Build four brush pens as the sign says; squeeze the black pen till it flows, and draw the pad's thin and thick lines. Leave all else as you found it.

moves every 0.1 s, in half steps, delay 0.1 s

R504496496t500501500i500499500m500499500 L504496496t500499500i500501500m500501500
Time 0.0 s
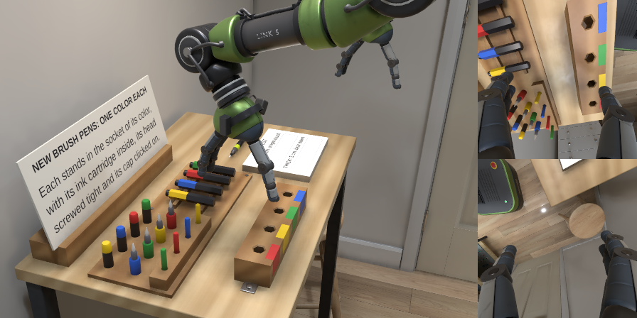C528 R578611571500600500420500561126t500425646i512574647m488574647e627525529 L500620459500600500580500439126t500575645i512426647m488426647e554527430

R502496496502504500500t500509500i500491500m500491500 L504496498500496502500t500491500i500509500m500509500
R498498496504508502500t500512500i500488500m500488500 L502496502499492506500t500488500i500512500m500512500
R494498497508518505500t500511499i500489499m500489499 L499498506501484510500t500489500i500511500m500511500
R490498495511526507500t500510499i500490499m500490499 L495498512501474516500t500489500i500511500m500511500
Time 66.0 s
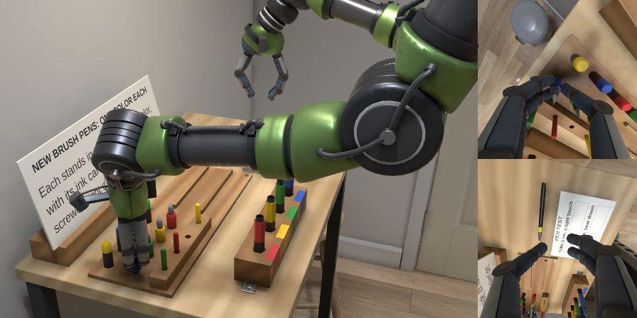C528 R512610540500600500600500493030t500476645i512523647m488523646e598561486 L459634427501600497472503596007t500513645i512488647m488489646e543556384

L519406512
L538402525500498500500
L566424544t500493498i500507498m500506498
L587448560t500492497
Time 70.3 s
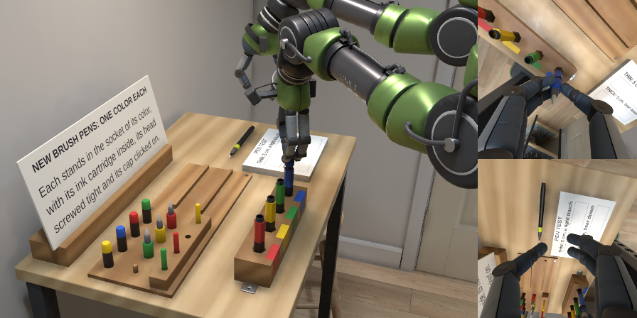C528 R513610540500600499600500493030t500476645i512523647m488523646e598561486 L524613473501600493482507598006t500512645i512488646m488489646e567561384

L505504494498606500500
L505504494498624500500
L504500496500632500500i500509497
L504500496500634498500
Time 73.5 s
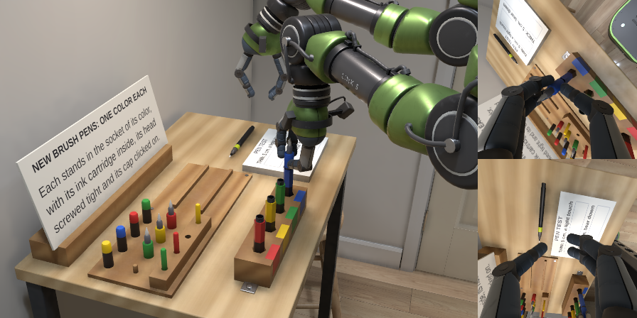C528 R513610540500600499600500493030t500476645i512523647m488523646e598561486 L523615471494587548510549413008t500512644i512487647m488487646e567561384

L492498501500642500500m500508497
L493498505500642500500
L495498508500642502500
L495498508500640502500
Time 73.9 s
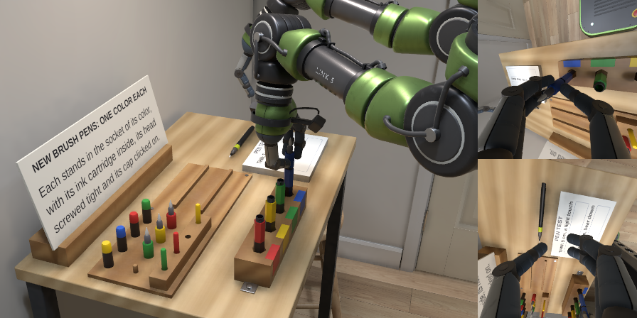C528 R512610540500600500600500493030t500476645i512523647m488523646e598561486 L522615471534587535439549437008t500512644i512487646m488487646e561559392

L497500506500628502500
L499500506500614500500t500495499i500506498m500506498
L502500504500586500500t500498499i500502499m500502499
L502498502500560500500t500501500i500499500m500499500
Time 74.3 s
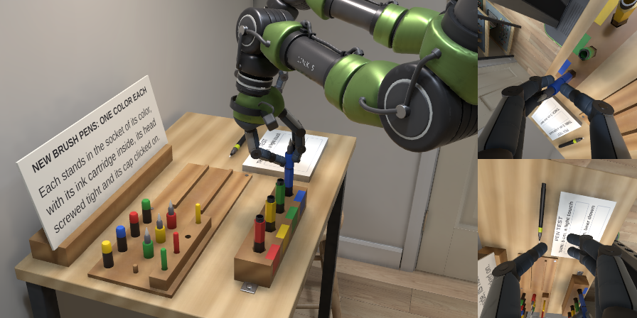C528 R512610540500600499600500493030t500476645i512523647m488523646e598561486 L522615472548588501412548498008t500512644i512487647m488487646e556557400

L502498498502532500500t500502500i500498500m500498500
L502498498502514500500t500503500i500497500m500497500
Lt500504500i500496500m500496500
Lt500506501i500495500m500495500
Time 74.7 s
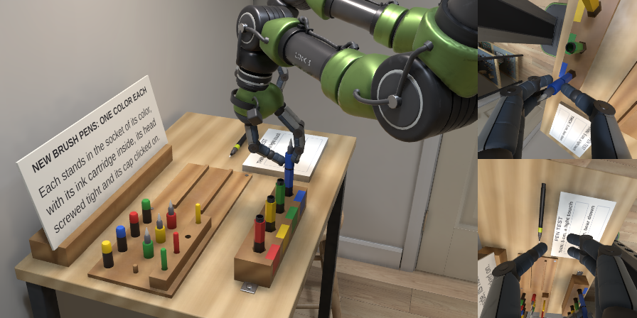C528 R513610540500600499600500493030t500476645i512523647m488523646e598561486 L522615473547588491414548516013t500515644i512484647m488484647e556556401

Lt500505501
L502498496500498500500i500498500
L503498494500486500500
L503498492500468500500
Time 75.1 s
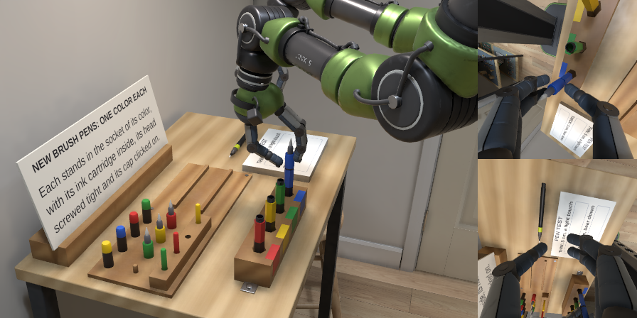C528 R513610540500600499600500493030t500476645i512523647m488523646e598561486 L522615472547588492414548516023t500520645i512480647m488480647e556556400

L501498490500438498500t500501500
L503498488500412498500
L503500488500388500500
L505500486500372500500
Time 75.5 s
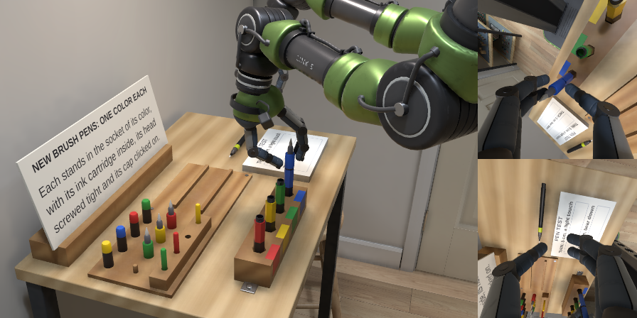C528 R513610540500600499600500493030t500476645i512523647m488523646e598561486 L522615472547587512415549480024t500521645i512480647m488480647e559558395

L509500489500362500500
L511498489500360500500
L511498493498360500500
L510500495498360500500
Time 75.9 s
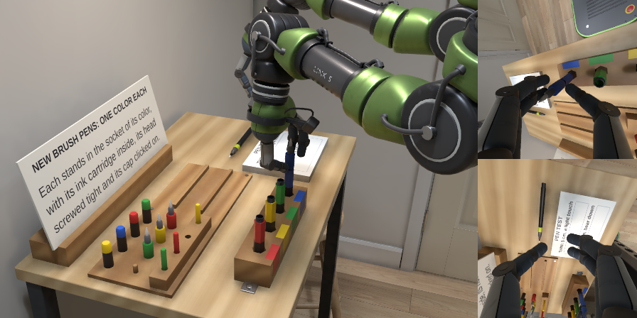C528 R513610540500600499600500493030t500476645i512523647m488523646e598561486 L523615471522587543460549423024t500521645i512480647m488480647e565561386

L512500497500358500500
L512500499500358500500
L512500501500358500500
L510498505500358500500
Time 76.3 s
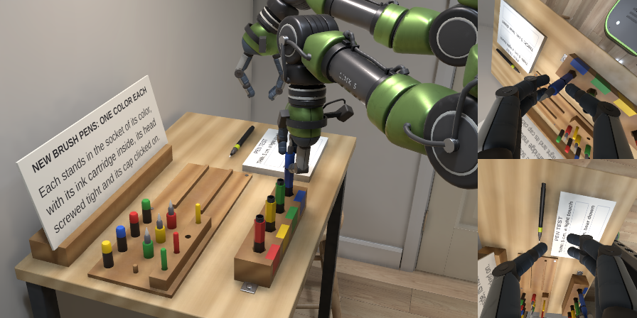C528 R513610540500600499600500493030t500476645i512523647m488523646e598561486 L524615471480587544534548420024t500521645i512480647m488480647e568561383

L507498507500358500500
L505498507502358498500
L505500507502358498500
L503498508502358500500
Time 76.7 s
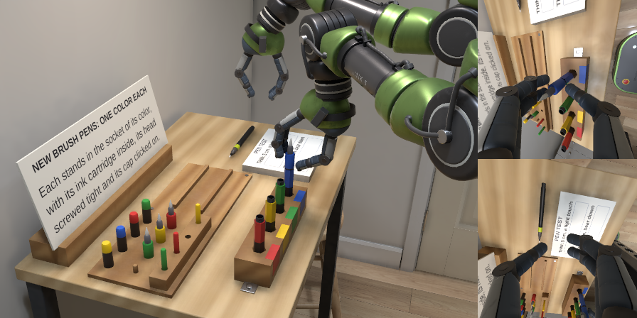C528 R513610540500600499600500493030t500476645i512523647m488523646e598561486 L525615472453587513584549476024t500521645i512480647m488480647e567560389

L501498508500358500500
L497498508500360500500t500497500i500505500m500504500
L497500506500372498500t500496500i500506500m500505500
L496500504502386500500m500505500
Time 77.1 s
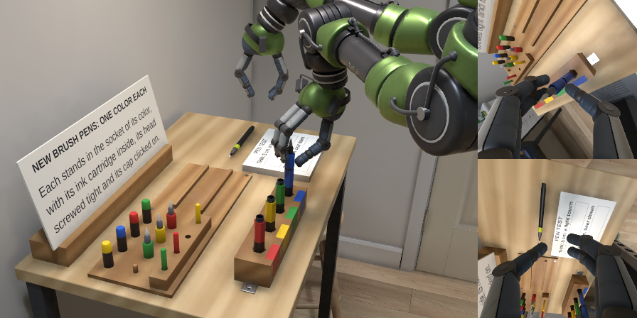C528 R513610540500600499600500493030t500476645i512523647m488523646e598561486 L525615473460587472572549550021t500520645i512482647m488481647e563558400

L496498502502414500500t500496501i500506500m500505500
L498498500502442500500t500496501i500506500m500505500
L502498498500482500500t500501500i500506500m500505500
L505498494500518500500t500501499i500507499m500500499
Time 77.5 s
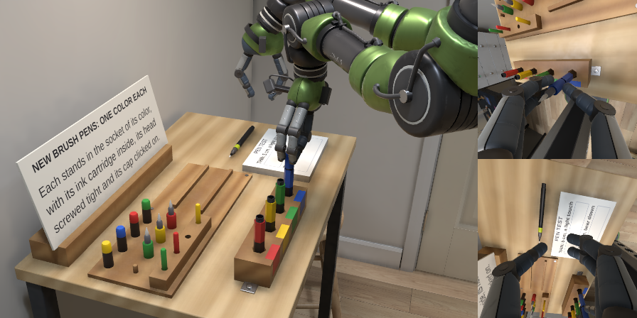C528 R512610540500600499600500493030t500476645i512523647m488523646e598561486 L524615474479587456539548578012t500516646i512488647m488486647e561556403

L507500493500558500500i500507499m500500499
L507500491500586500500t500495499i500502499m500503499
L507500489500612500500t500491497i500505497m500507498
L507500487500628500500t500490497i500506497m500508498
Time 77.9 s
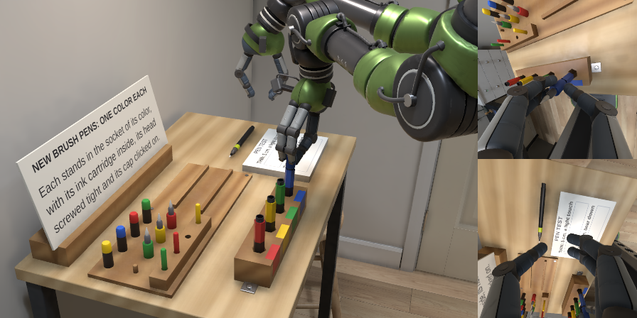C528 R513610540500600499600500493030t500476645i512523647m488523646e598561486 L525615473464587467565549559011t500517645i512491647m488487646e564558399

L505500486500638500500i500507497
L503500486500642500500t500493498
L499500486500642500500
L497500488500642500500t500493498i500507497
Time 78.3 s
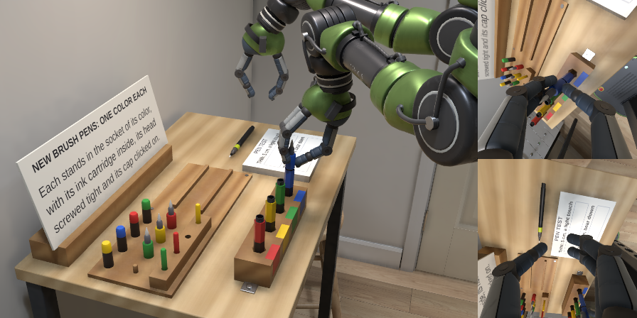C528 R513610540500600499600500493030t500476645i512523647m488523646e598561486 L525615472452587506587549489008t500515645i512491647m488488647e567561388

L495500490500640500500
L493500491500640500500
L493500491500642500500t500492497i500508496m500508497
L493500493500642500500t500493498i500507497m500507497
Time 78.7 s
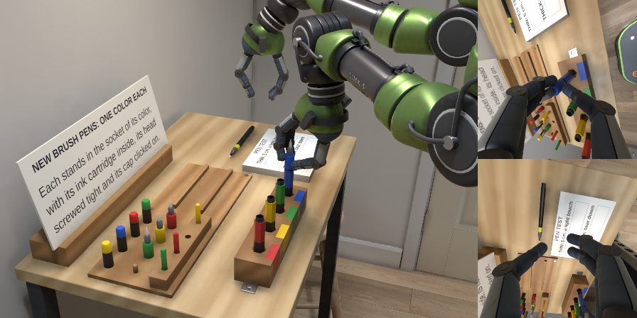C528 R513610540500600499600500493030t500476645i512523647m488523646e598561486 L524615471474587541547549426008t500515645i512491647m488488647e568561383

L492500497500642502500t500492498i500508497m500508497
L490500501500642502500t500491497m500509497
L492500501500642502500t500490496i500509496m500509496
L492498503500642500500
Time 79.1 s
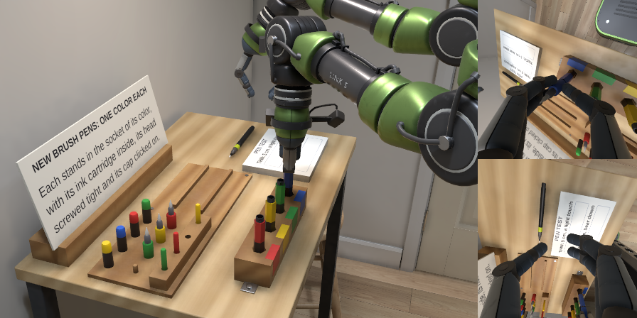C528 R513610540500600500600500493030t500476645i512523647m488523646e598561486 L523615471516587546472549417008t500515645i512491647m488489647e564560387

L495500506500642500500
L495500508500640500500
L497498508502630500500
L499498506502614500500t500494498i500507497m500507497
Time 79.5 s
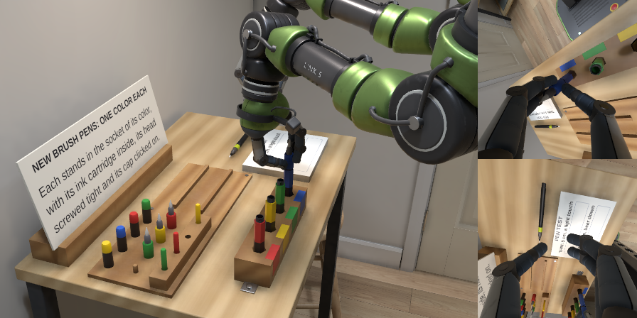C528 R512610540500600499600500493030t500476645i512523647m488523646e598561486 L522615472546587517419549469007t500514644i512491647m488488646e558558396

L502498504502586500500t500498499i500502499m500503499
L502498502500558502500t500501500i500499500m500499500
L502498498500518500500t500502500i500498500m500498500
L503498494500482500500t500503500i500497500m500497500
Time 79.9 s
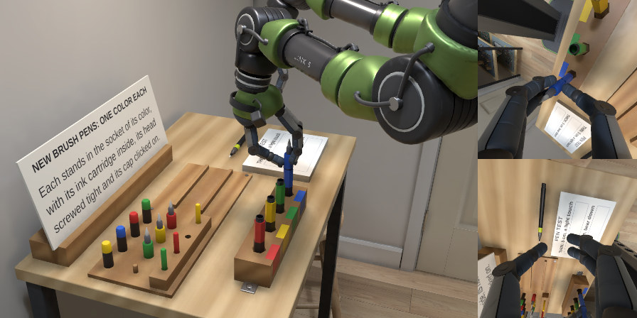C528 R513610540500600499600500493030t500476645i512523647m488523646e598561486 L522615472548587493413548512010t500516645i512490647m488487647e556556401

L503498490502442500500t500504500i500496500m500496500
L503498488502414500500t500506500i500489499m500493499
L503498486500388500500i500492500m500495500
L505498486500372500500t500501501i500495500
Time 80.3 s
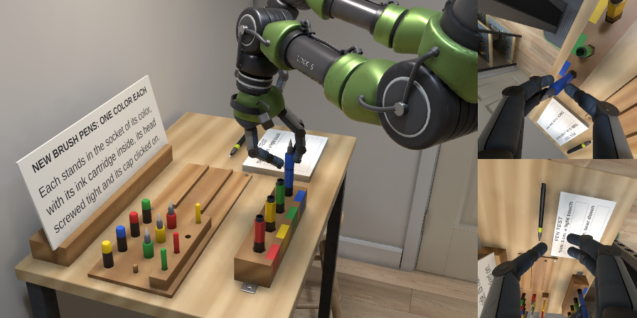C528 R513610540500600499600500493030t500476645i512523647m488523646e598561486 L522615472547587511415549480022t500521645i512483647m488482646e559558395

L507500489500362500500
L511500489500358500500
L511500493500358500500
L512498495500358500500
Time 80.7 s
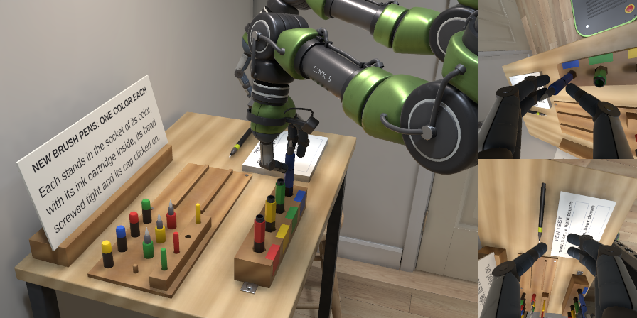C528 R513610540500600499600500493030t500476645i512523647m488523646e598561486 L523615471522587543460549423024t500522646i512480647m488480647e565561386

L512498497500360500500
L510500499500360498500
L510500501500358498500
L510498505500358498500
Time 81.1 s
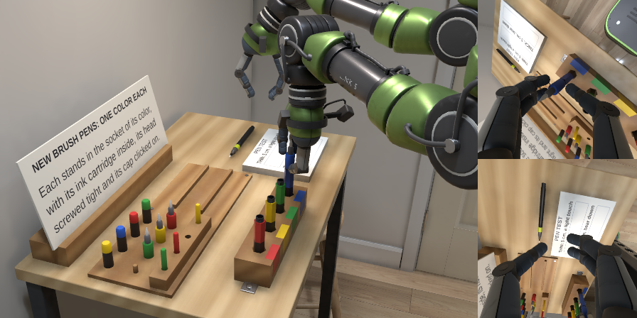C528 R513610540500600499600500493030t500476645i512523647m488523646e598561486 L524615471481587545534549420024t500521646i512480647m488480647e568561383

L509498507500358500500
L507500507500358500500
L505500507500358500500
L501498508500358498500
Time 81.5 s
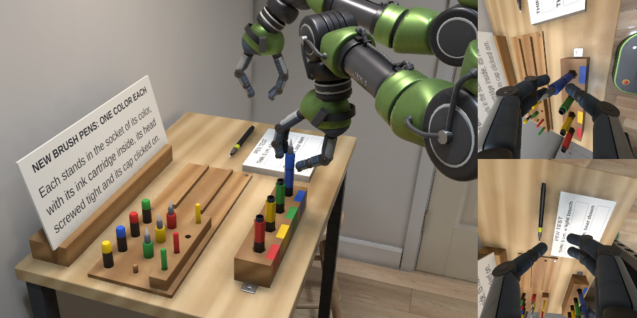C528 R513610540500600499600500493030t500476645i512523647m488523646e598561486 L525615472453587513584549476024t500521646i512480647m488480647e567560389

L499498508500358498500
L497498508502360500500t500495500i500505500m500504500
L497498506502372500500t500494500i500506500m500505500
L498498504502386500500t500494500i500506500m500505500
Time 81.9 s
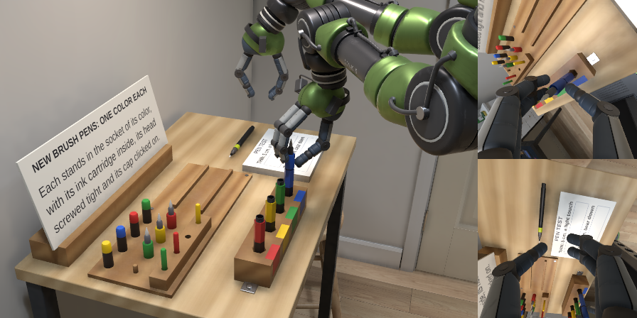C528 R512610540500600499600500493030t500476645i512523647m488523646e598561486 L525615473460587472572549550020t500519646i512482647m488482647e563558400

L498498502500414500500t500494500i500506500m500505500
L498500500500440500500t500499500i500506500m500505500
L500500498500468500500t500498499i500502499m500501499
L500500496502486500500t500494497i500504497m500503498
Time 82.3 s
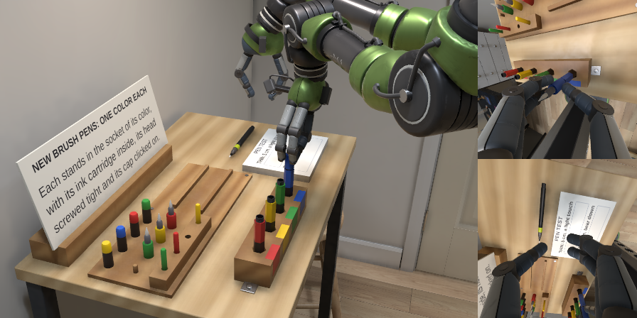C528 R513610540500600499600500493030t500476645i512523647m488523646e598561486 L524615474479587456538549579012t500516646i512487648m488486647e561556404

Lt500489495i500507496m500506497
Lt500488495i500509496m500508497
hold
hold
